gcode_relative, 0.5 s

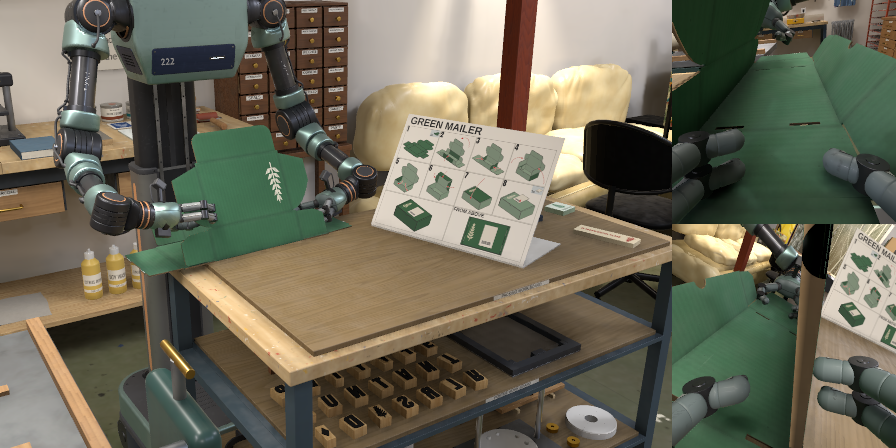R 444 -141 93, -10 96 -28, 83 23 50, 43, tips 0 -32 129, 12 26 130, -12 30 131. L 395 130 27, 8 -97 -25, -99 -5 -15, 54, tips 0 36 134, 12 -35 135, -12 -35 135. Base. Camera 1882 -805 636, -77 55 -33, 58 82 0

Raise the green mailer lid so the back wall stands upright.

T1 G91 G1 X33.2 Y4.5 Z16.7 A-0.5 B19.1 C-5.8 S44.7
T1 M100 (index) 0.0 2.7 -0.3
T2 G91 G1 X0.0 Y0.0 Z0.0 A0.0 B0.0 C0.0 S63.9
T2 M100 (middle) 0.0 -1.1 0.0
